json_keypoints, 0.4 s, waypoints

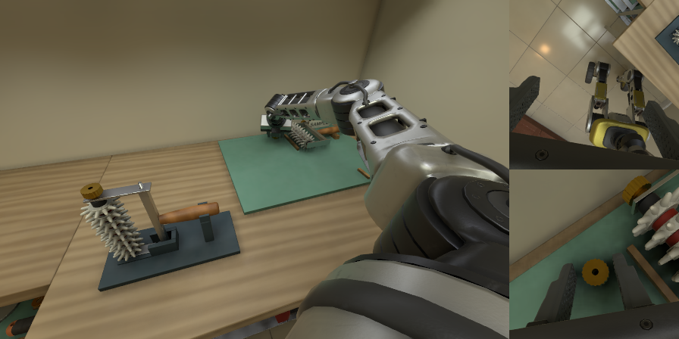R 565 -660 891, 39 -51 -77, -79 -62 0, 40. L 366 233 1301, 0 0 -100, 0 -100 0, 110. Base. Head -46 37. Camera 101 -62 1271, 56 -57 -60, -72 -70 0
{"right": {"points": [517.7, -598.9, 983.5, 588.5, -641.2, 891.4, 541.5, -678.0, 891.5]}, "left": {"points": [365.5, 233.1, 1420.6, 365.6, 168.0, 1300.6, 365.5, 298.0, 1300.6]}, "base": [0.0, 0.0, 0.000], "head": [-0.798, 0.640]}

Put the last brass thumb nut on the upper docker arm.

{"right": {"points": [517.7, -599.1, 981.8, 588.5, -641.3, 889.7, 541.6, -678.2, 889.8]}, "left": {"points": [365.3, 233.4, 1420.6, 365.4, 168.3, 1300.6, 365.2, 298.3, 1300.6]}, "base": [-0.7, 0.0, 0.000]}
